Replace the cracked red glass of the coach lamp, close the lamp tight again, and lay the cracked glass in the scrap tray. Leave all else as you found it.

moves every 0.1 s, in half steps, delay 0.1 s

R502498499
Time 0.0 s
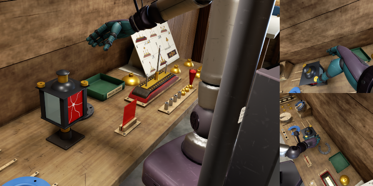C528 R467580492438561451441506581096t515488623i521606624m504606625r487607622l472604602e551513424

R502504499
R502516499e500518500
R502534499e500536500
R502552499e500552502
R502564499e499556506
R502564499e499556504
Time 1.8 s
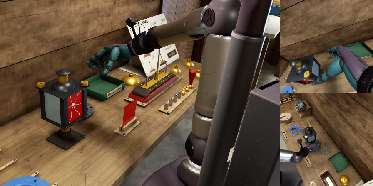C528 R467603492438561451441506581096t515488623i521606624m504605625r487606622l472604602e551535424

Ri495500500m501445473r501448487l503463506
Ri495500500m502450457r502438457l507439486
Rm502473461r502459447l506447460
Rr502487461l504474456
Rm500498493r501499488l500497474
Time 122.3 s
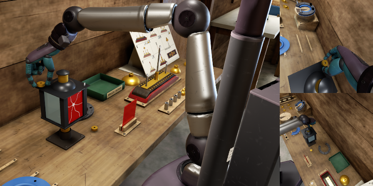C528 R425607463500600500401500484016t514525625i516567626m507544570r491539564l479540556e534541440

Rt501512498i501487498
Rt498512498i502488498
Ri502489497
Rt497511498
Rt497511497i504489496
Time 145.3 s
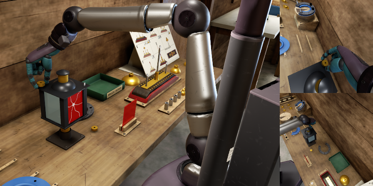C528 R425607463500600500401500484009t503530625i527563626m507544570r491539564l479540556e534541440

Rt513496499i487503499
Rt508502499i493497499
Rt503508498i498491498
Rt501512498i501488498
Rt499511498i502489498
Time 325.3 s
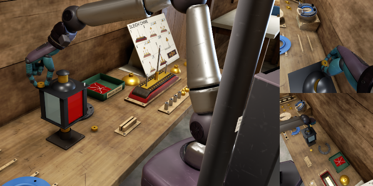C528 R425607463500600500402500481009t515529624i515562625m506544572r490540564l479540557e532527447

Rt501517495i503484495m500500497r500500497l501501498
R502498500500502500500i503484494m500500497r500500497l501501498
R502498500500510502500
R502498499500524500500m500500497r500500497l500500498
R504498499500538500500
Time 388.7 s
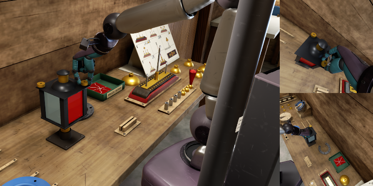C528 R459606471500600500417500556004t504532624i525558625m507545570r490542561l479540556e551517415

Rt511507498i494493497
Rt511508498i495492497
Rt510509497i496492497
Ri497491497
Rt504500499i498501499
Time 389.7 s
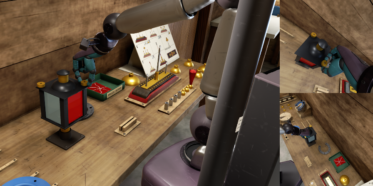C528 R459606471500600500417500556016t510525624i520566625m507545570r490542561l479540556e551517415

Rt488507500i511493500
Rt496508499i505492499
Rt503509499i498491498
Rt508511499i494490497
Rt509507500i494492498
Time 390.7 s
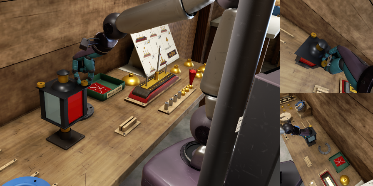C528 R459606471500600500417500556005t504532624i525559625m507545570r490542561l479540556e551517415

Rt512508498i494493497
Rt511509497i495492496
Rt509510497
Rt505500499i498500499
Rt503497500i499502500
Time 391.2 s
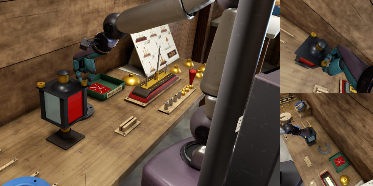C528 R459606471500600500417500556010t513528624i516562625m507545570r490542561l479540556e551517415

Rt502496500i500504500
Rt499497500i502503500
Rt493500500i508501500
Rt488504500i512497500
Rt487507500i513493500
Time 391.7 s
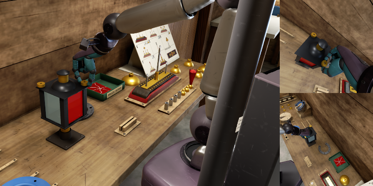C528 R459606471500600500417500556015t510525624i521566625m507545570r490542561l479540556e551517415

Rt492508500i507492500
Rt500509500i500492499
Rt506510499i495490498
Rt508510499i494490497
Rt509506500i495492498
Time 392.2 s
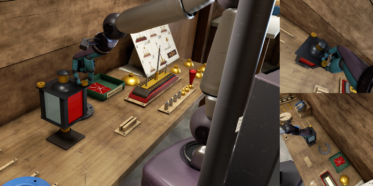C528 R459606471500600500417500556001t501535624i529557625m507545570r490542561l479540556e551517415

Rt509505499i495493497
Rt510505499i494493497
Rt511505498i494493496
Rt511506498i494493496
Rt511507498i494492497
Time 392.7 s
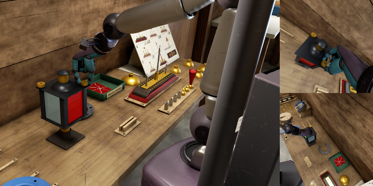C528 R459606471500600500417500556008t508530624i522561625m507545570r490542561l479540556e551517415

Rt510509498i495492497
Ri496491497
Rt507510497
Rt503498499i498501499
Rt501496499i499504499
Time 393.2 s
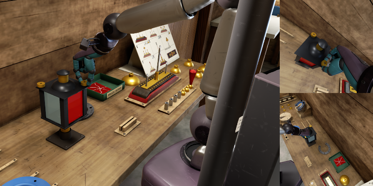C528 R459606471500600500417500556011t514528624i516562625m507545570r490542561l479540556e551517415

Rt500496500i500504500
Rt495498500i505502500
Rt489502500i510498500
Rt486506500i513494500
Rt490508500i510493500
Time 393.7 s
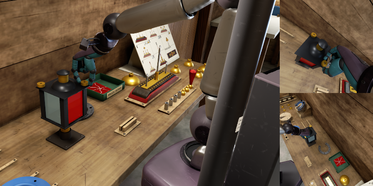C528 R459606471500600500417500556010t502528624i528562625m507545570r490542561l479540556e551517415

Rt497508500i503493500
Rt504509499i497491498
Rt508510499i494490497
Rt509506500i495493498
Rt508505500
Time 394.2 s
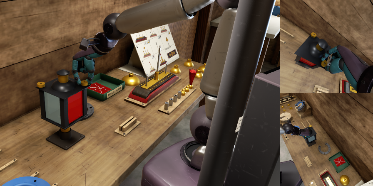C528 R459606471500600500417500556001t502535624i528556625m507545570r490542561l479540556e551517415

Rt508505499i495494497
Rt509505498i495494497
Rt510505498i494494497
Rt510506498i494493497
Rt510508498i494493497
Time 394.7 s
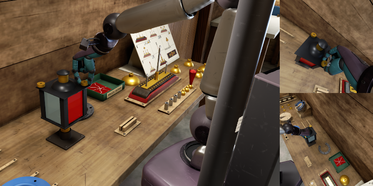C528 R459606471500600500417500556007t508530624i522560625m507545570r490542561l479540556e551517415

Rt509509498i495492497
Rt508510497
Rt504500500i498501500
Rt502497500i499504500
Rt501496500i499505500
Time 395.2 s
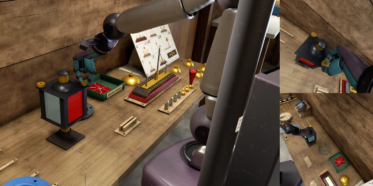C528 R459606471500600500417500556012t514527625i516563625m507545570r490542561l479540556e551517415

R502500500t498497499i503503499
Rt492500500i509500500
Rt487504500i513496500
Rt487507500i512493500
Rt493508499i506492499
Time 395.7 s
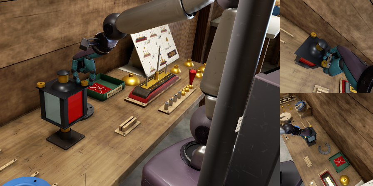C528 R459607471500600500417500556011t502528624i529562625m507545570r490542561l479540556e551517415

Rt501509500i499491499
Rt507510499i494490498
Rt508509499i494491498
Rt508505500i495493498
Rt509505499i496494497
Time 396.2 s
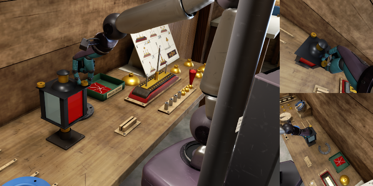C528 R459607471500600500417500556001t502535624i527556625m507545570r490542561l479540556e551517415

Rt510505499i495494497
Rt510505498i494494497
Rt511506498i494494497
Rt511507498i494493497
Rt510509498i495492497
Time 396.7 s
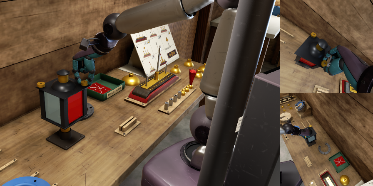C528 R459607471500600500417500556008t508529624i521560625m507545570r490542561l479540556e551517415

Rt509510497i496492497
Rt508511497
Rt503499500i498503500
Rt502496500i500505500
Rt500497500i502504500
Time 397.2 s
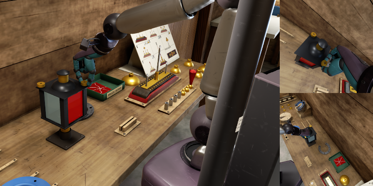C528 R459607471500600500417500556013t514526625i515564625m507545570r490542561l479540556e551517415

Rt494499500i506502500
Rt488503500i511497500
Rt486507500i513494500
Rt491508499i509493499
Rt499508499i502492499
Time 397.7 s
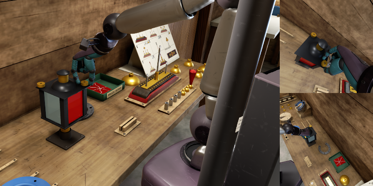C528 R459607471500600500417500556008t500530624i530560625m507545570r490542561l479540556e551517415

Rt506509499i496491498
Rt508510499i494490498
Rt509506500i495493498
Ri495493498
Rt509506499i495493497
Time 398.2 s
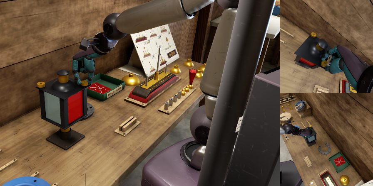C528 R459606471500600500417500556003t503533624i527557625m507545570r490542561l479540556e551517415

Rt509506499i494494497
Rt511506498i494494497
Rt511507498i494493497
Rt511508497i495492496
Rt510509497i496491496
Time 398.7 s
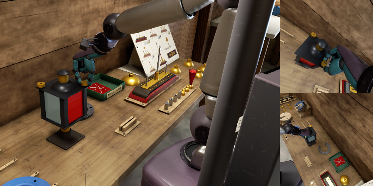C528 R459607471500600500417500556009t510529624i518561625m507545570r490542561l479540556e551517415

Rt509510497i498491497
Rt504499500i498501500
Rt502496500i499504500
Rt501496500i500504500
Rt497498500i504503500
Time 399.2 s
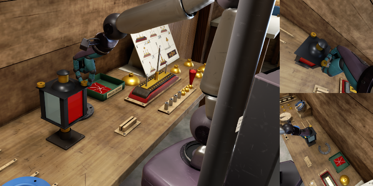C528 R459607471500600500417500556015t514525624i516565625m507545570r490542561l479540556e551517415

Rt491501500i510499500
Rt487505500i513495500
Rt488507500i511493500
Rt495508499i504493499
Rt503510499i498491498
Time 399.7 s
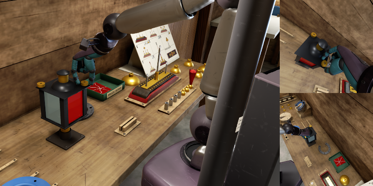C528 R459607471500600500417500556004t500532624i530558625m507545570r490542561l479540556e551517415

Rt508511499i494490497
Rt509507500
Ri495493498
Rt509505499
Rt510505499i495493497
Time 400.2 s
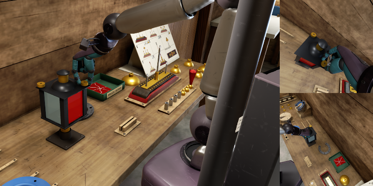C528 R459606471500600500417500556002t503534624i527558625m507545570r490542561l479540556e551517415

Rt511505499i494493497
Rt511506498i493493496
Rt511507498i494492497
Rt511508498i495492497
Rt510509497i497491497
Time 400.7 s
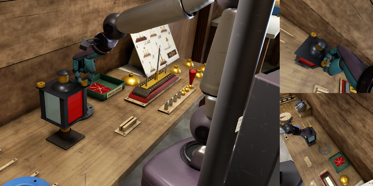C528 R459607471500600500417500556009t510529624i519562625m507545570r490542561l479540556e551517415

Rt505500500i497500500
Rt502498500i498503500
Rt501496500i499504500
Rt498497499i502503499
Rt493499500i508501500
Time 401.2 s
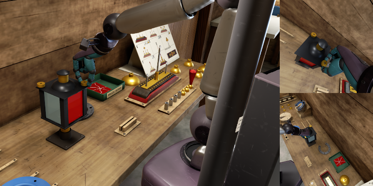C528 R459607471500600500417500556016t513525624i517566625m507545570r490542561l479540556e551517415

Rt487504500i512497500
Rt487507500i513493500
Rt492508500i507493500
Rt500509500i500492499
Rt507510499i495490498
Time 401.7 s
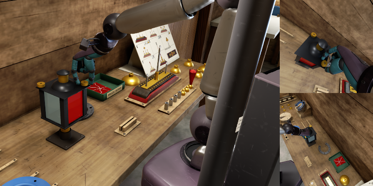C528 R459607471500600500417500556002t501534624i529557625m507545570r490542561l479540556e551517415

Rt508510499i494490497
Rt508505500i495493498
Rt508504499
Rt509505499i495494497
Rt510505498i495494496
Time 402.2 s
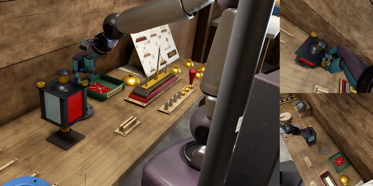C528 R459607471500600500417500556004t504533624i525558625m507545570r490542561l479540556e551517415

Rt510506498i494494496
Rt511507498i494493497
Rt510508497i494492497
Rt509509497
Rt508510497i498491497
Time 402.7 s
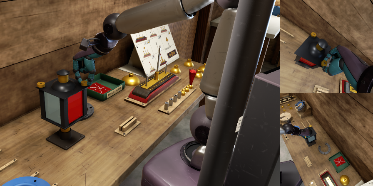C528 R459607471500600500417500556009t512528624i517561625m507545570r490542561l479540556e551517415

Rt503499500i499502500
R502498499t502496500i500505500
Rt500496500
Rt495498500i505502500
Rt489502500i510498500
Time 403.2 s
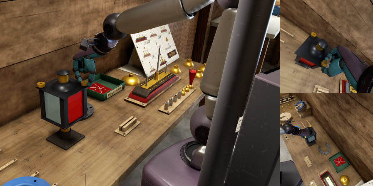C528 R459607471500600500417500556016t513524624i517566625m507545570r490542561l479540556e551517415

Rt486506500i513495500
Rt490508500i510493500
Rt497508499i503493499
Rt504510499i497491498
Rt508510499i494490498
